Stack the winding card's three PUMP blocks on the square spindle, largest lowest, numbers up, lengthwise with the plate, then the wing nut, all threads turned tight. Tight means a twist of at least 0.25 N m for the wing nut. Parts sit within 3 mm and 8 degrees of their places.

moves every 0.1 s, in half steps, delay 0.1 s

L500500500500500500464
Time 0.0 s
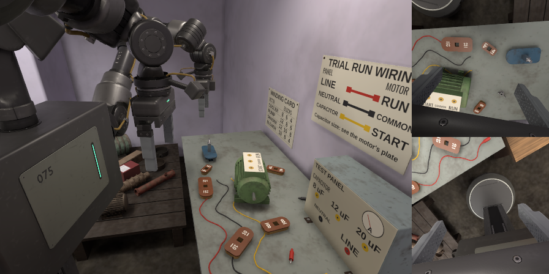C526 R475561355500600500486500401110e458485292 L497575465500600500514500599110e437497482

L501512494500506500500
L501532485500516500500
L500562473500532500500
L500586464500548500500
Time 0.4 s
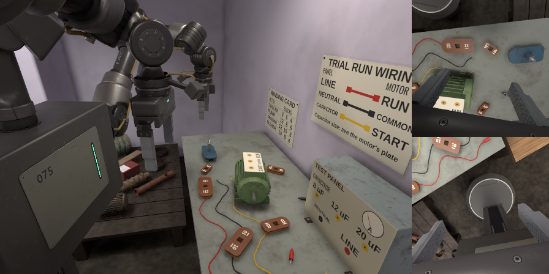C526 R475561355500600500486500401110e458485292 L498579463500600500521500598083e438498483

L501602458500562500500
L501612453500572500500
L500614451498576499500
L500616451498580499500
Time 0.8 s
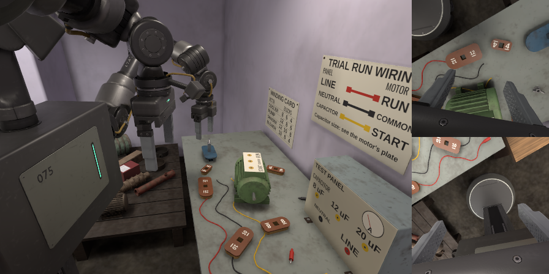C526 R475561355500600500486500401110e458485292 L498599455499600501559500580074e448505486

L500614451498580499500
L500616451500578500500
L500612455499572497500
L501610461499566497500
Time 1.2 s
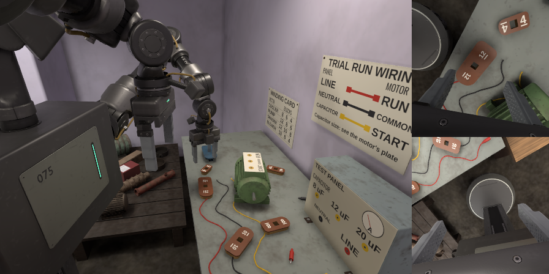C526 R475561355500600500486500401110e458485292 L497625444499600500594500534074e470516483

L502592474498552499500
L500572487500536500500
L501546494501520498500
hold
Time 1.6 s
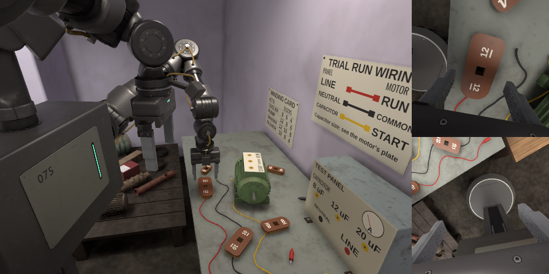C526 R476561355500600500486500401110e458485292 L497640441500600500600500507074e482525480

L500504500
hold
hold
L500516500
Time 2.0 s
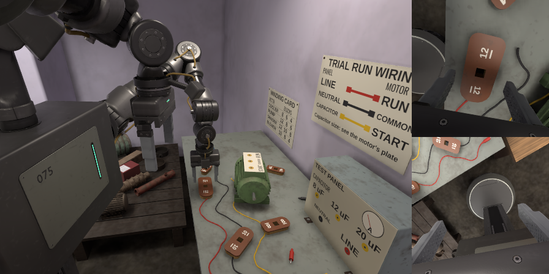C526 R475561355500600500486500401110e458485292 L497640441500600500600500507074e482526480

L499532502
L499544502499502502500
L500542500
L500532500
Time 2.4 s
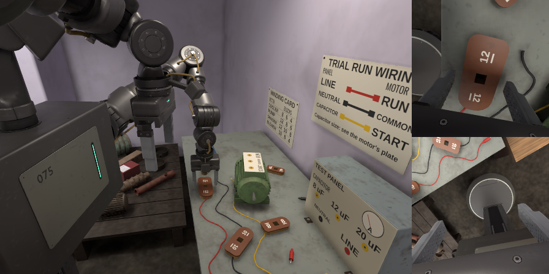C526 R476561355500600500486500401110e458485292 L497647441499600500600501506074e484530480

L498520499501500498460
L500510500501500498460
L500504500500500500460
L500500500500500500460
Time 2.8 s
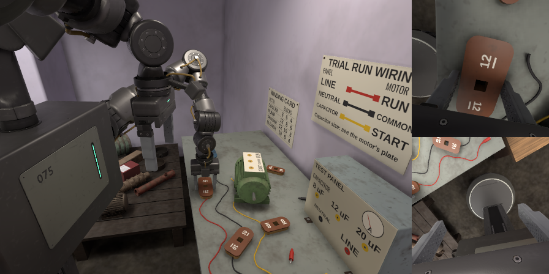C526 R475561355500600500486500401110e458485292 L497650441500600500600500506058e487533479

L500500500500498500490
L500500500500500500490
L500500500500500500490
hold
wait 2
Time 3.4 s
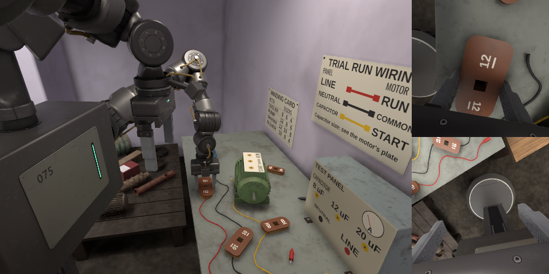C526 R475561355500600500486500401110e458485292 L497650441500600500600500506058e487533479

hold
L500470500
L500440504
L501410525500498500500
L501402552
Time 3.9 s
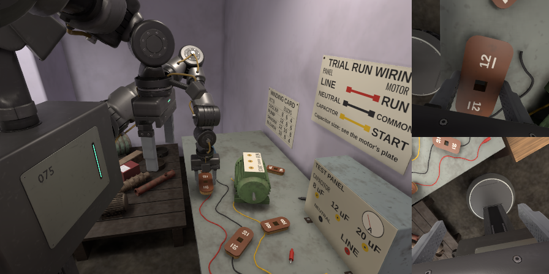C526 R476561355500600500486500401110e458485292 L498643442500600500600500506058e484529480

L505406580500496500500
L508422602500496500500
L510434616500494500500
L511444619
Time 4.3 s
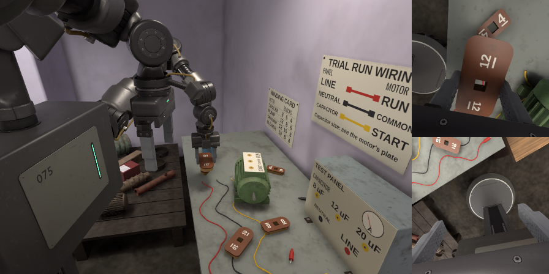C526 R475561355500600500486500401110e458485292 L499626458500600499600500509058e464522491

L510452621502496501500
L510460625502496501500
L510472630502494501500
L509484631
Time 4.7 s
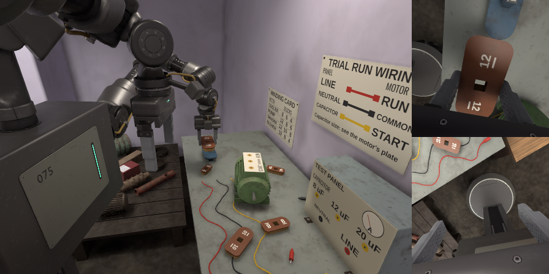C526 R475561355500600500486500401110e458485292 L501617481500600499599500511058e447523499

L508496633504496502500
L509510622502496501500
L506530592503496499500
L504542555
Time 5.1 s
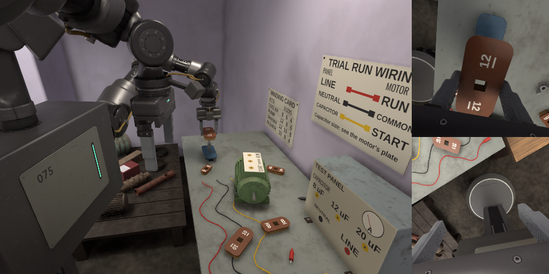C526 R475561355500600500486500401110e458485292 L502617505500600498599501514058e445525500

L501534525
hold
hold
hold
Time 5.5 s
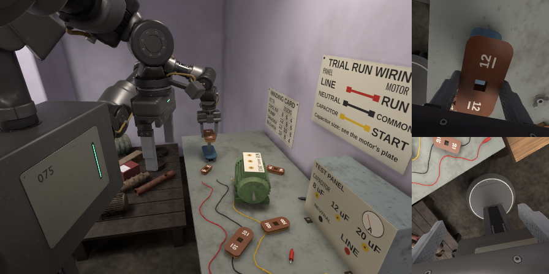C526 R476561355500600500486500401110e458485292 L503623510500600500599500515058e446529502

hold
hold
L500510500
L500522500
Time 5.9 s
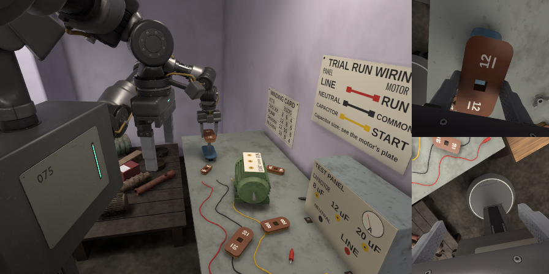C526 R476561355500600500486500401110e458485292 L503623510500600500599500515058e446529502

L500538500
L501546503
L500552500
L500552500
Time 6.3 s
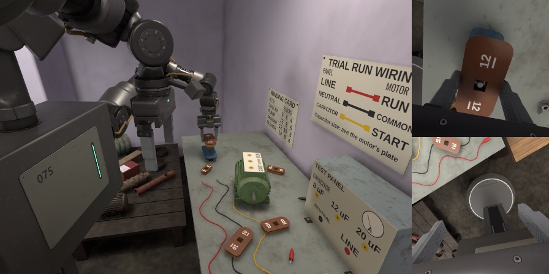C526 R475561355500600500486500401110e458485292 L503630510500600500599500515058e447533503

L501552498
L500550500
L500542500
L500530500502500501517
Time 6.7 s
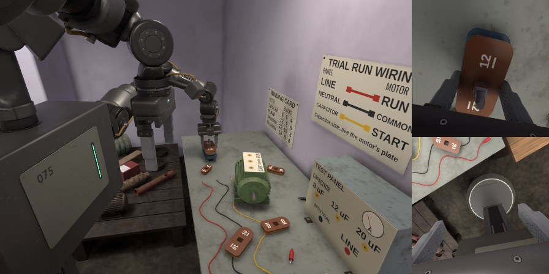C526 R476561355500600500486500401110e458485292 L503642510500600500599500515058e449541505

L501514498
L501504498500500500500
L500502500
hold
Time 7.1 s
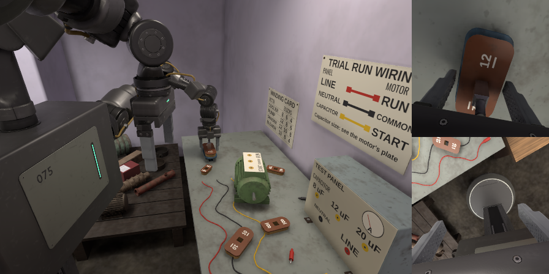C526 R475561355500600500486500401110e458485292 L503643510500600500599500515075e450542505

hold
hold
hold
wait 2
L500466500
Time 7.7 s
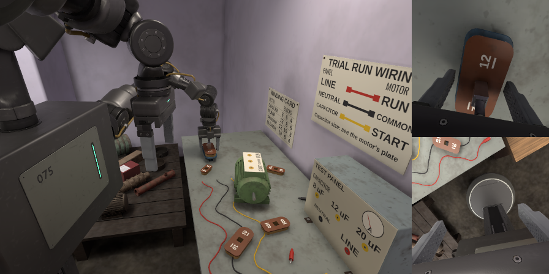C526 R476561355500600500486500401110e458485292 L503643510500600500599500515075e450542505

L500428500
L501390498
L499372497
L499370497
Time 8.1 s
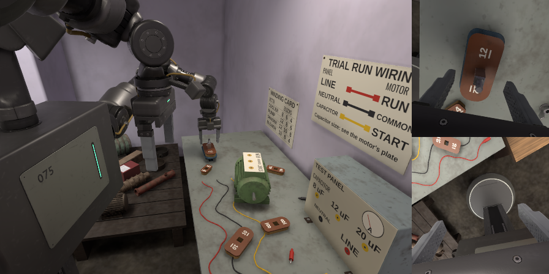C526 R476561355500600500486500401110e458485292 L503629510500600500599500515075e447535503

L498384499
L498414499
L500442500
L500472500
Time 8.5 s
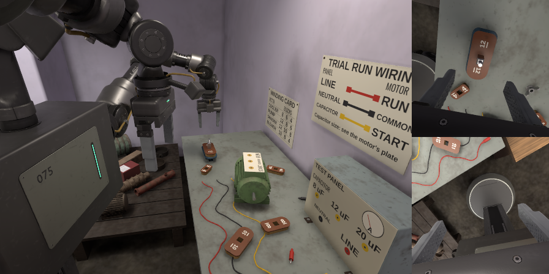C526 R475561355500600500486500401110e458485292 L503608510500600500599500515075e444521499

hold
L500500500
hold
L500498500
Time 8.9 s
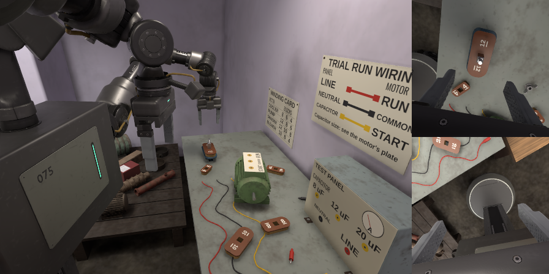C526 R475561355500600500486500401110e458485292 L503606510500600500599500515075e444519497

B500500496
B500500485
B500500468
R500500496 L502500496 B500500453
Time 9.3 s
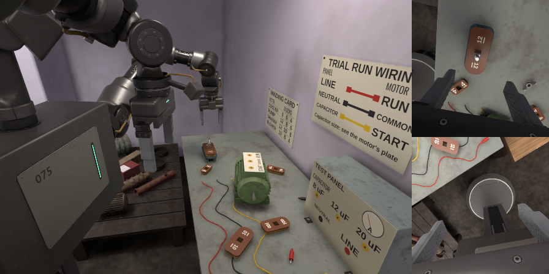C526 R475561353500600500483500401110e457485291 L507606507500600500599500512075e446519497

L505498494 B500500442
B500500434
B500500429
L498500499 B500500430
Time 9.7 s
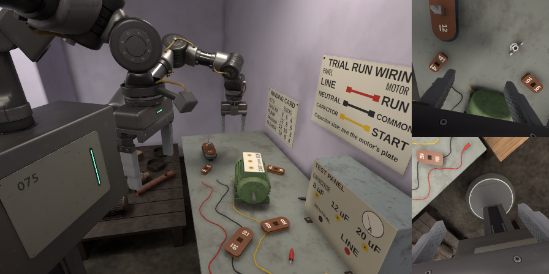C526 R474561339500600500466500406110e446485282 L533606484500600500600500494075e469519486

B500500436
B500500445
R500500500 B500500458
B500500473
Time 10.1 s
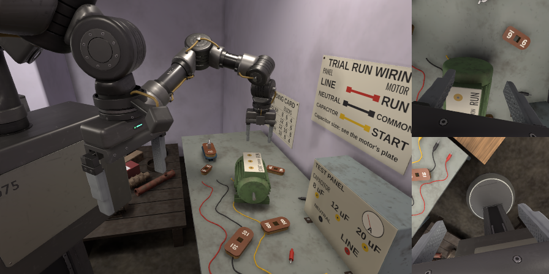C526 R469561324500600500449500414110e429485272 L555606455500600500597500475075e497519467

L497500505
R500500504
L497500505
hold
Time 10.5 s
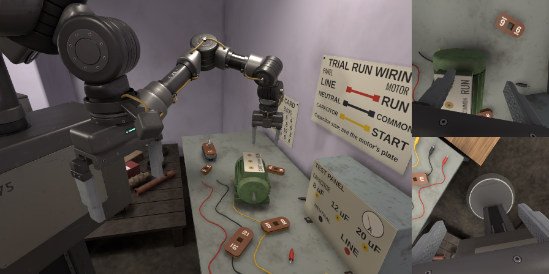C526 R469561323500600500447500415110e427485272 L557606453500600500596500473075e499519465

hold
hold
hold
hold
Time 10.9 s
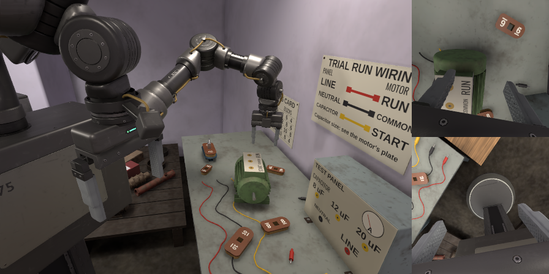C526 R469561323500600500447500415110e427485272 L557606453500600500596500473075e498519466

L499496475500508500488
L498490445500516500500
L498482410500526500500
L496480389500534500500
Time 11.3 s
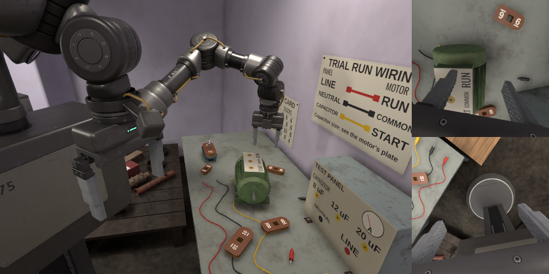C526 R469561323500600500447500415110e427485272 L557605447500600500594500467063e499518464

L496484376500540500500
L496492371500544500500
L495508373498548499500
L496524376498548499500
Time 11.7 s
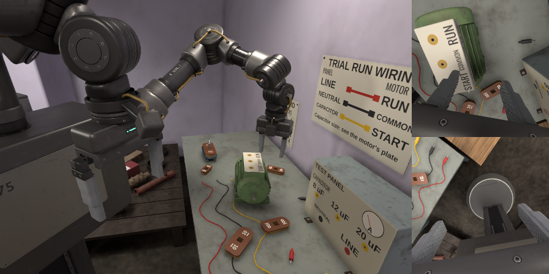C526 R469561323500600500447500415110e427485272 L556602423500600501582501443063e504512454

L496544382497548501500
L498562390499548502500
L498584405500548500500
L499600420498548499500
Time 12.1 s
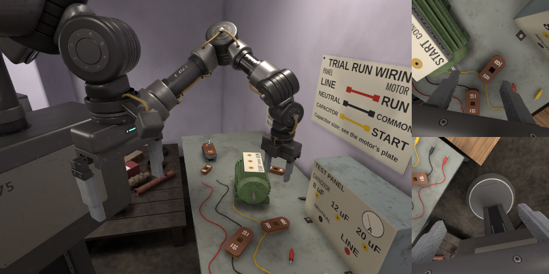C526 R469561323500600500447500415110e427485272 L556612401500600501559501419063e514511440

L499610444498544499500
L499614462498540499500
L499600479498530499500
L500576491498520499500
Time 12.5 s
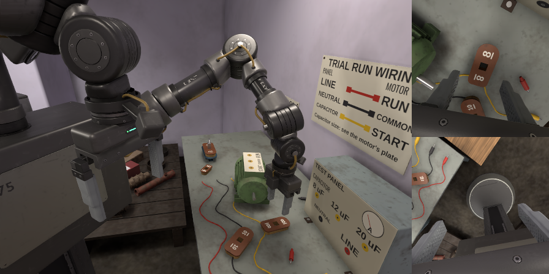C526 R469561323500600500447500415110e427485272 L555633390500600501534501406063e525520428

L501542498498510499500
L500518500
hold
hold
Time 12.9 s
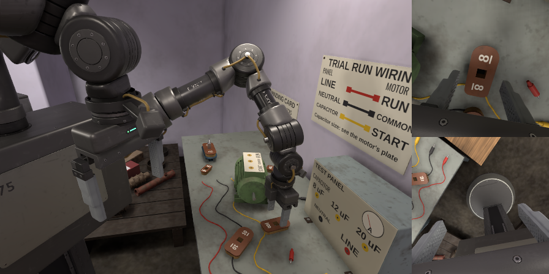C526 R469561323500600500447500415110e427485272 L555641390500600500528500404063e529526425

hold
L501516498
L501532498
L501544498
L501542498
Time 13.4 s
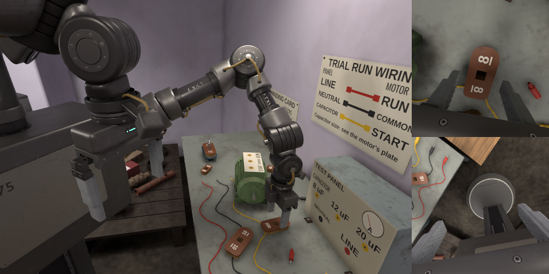C526 R469561323500600500447500415110e427485272 L555643389500600500528500404063e530528424

L500532500
L498518499498502499460
L500508500498502499460
L500504500500500500460
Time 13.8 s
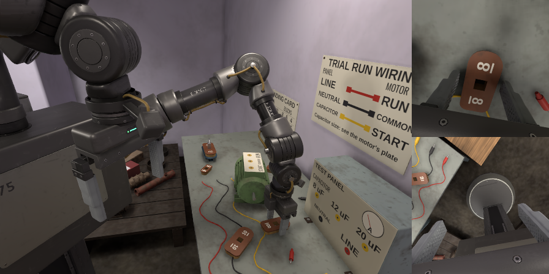C526 R469561323500600500447500415110e427485272 L556650389500600500527500404063e532532423

L500502500500500500460
L500502500500500500490
L500502500500500500490
L500502500500500500490
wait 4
L499472502
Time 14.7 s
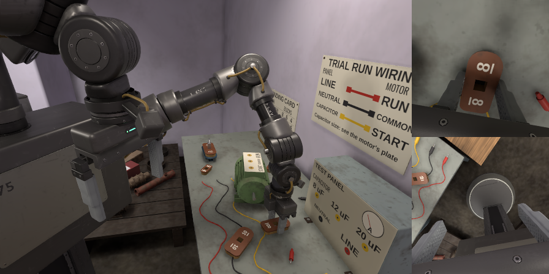C526 R469561323500600500447500415110e427485272 L556650389500600500527500404045e532533423

L499438502500504500500
L497400505500514500500
L492380512502524501500
L485372526502532501500
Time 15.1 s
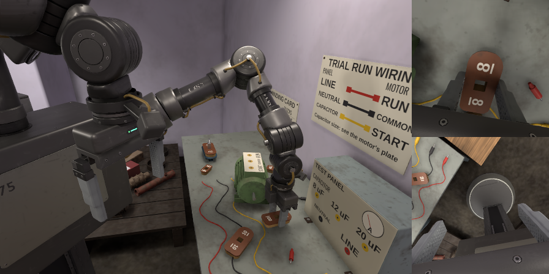C526 R469561323500600500447500415110e427485272 L555637390500600499521499402045e526522427

L479378543502536501500
L472392566500538500500
L464406583500540500500
L456424599502540501500
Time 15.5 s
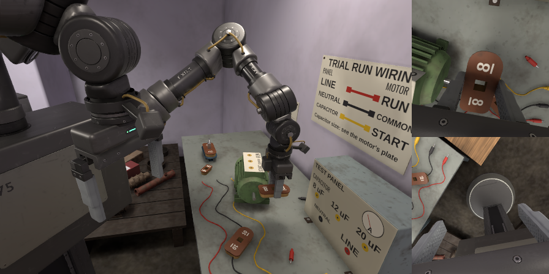C526 R469561323500600500447500415110e427485272 L552617397501600500501500400045e516511436

L451442609502542501500
L448460615502544501500
L448476619502544501500
L446488623502544501500
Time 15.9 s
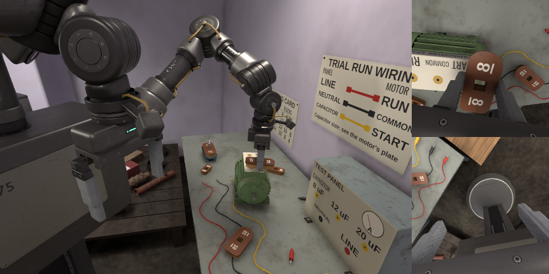C526 R469561323500600500447500415110e427485272 L543604417501600499473500404045e499506454

L446494623502544501500
L444500624502546501500
L444504624504546502500
L445510627504546502500e420494532
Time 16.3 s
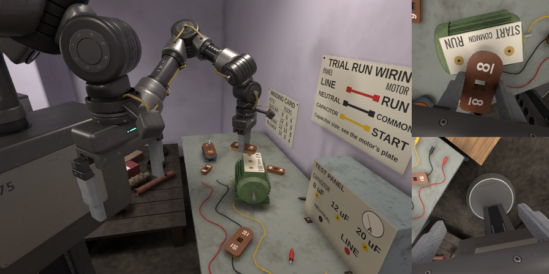C526 R469561323500600500447500415110e427485272 L533603441501600499446500416045e481508468

L445514625502546501500e427494522
L446518623502544501500
L447520621502542501500
L446522623502542501500
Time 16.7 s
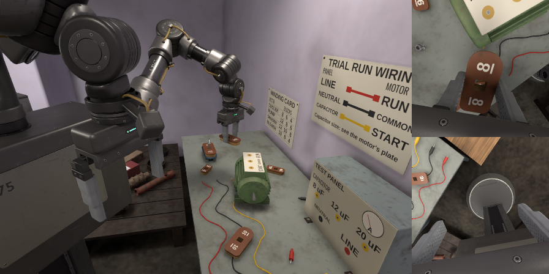C526 R469561323500600500447500415110e427485272 L523606464500600499423500436045e467508474

L448524619500542500500
L448524619501540498500
L446526618503538499500
L448534615502536501500
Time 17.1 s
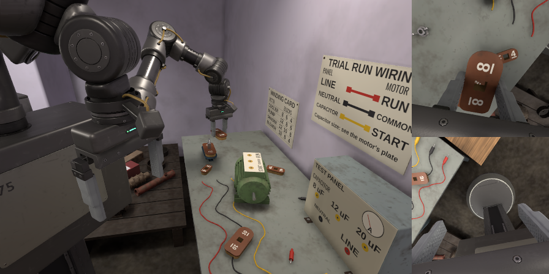C526 R469561323500600500447500415110e427485272 L513610488500600499408500460045e458509477

L452540606502532501500
L467550575502526501500
L482552542503518499500
L495536515
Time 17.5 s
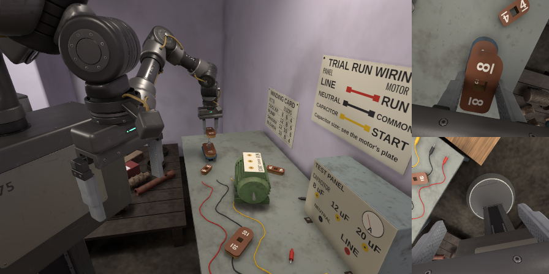C526 R469561323500600500447500415110e427485272 L503618508500600499402500481045e457513480

hold
L501500498500500500500
L499498497
hold
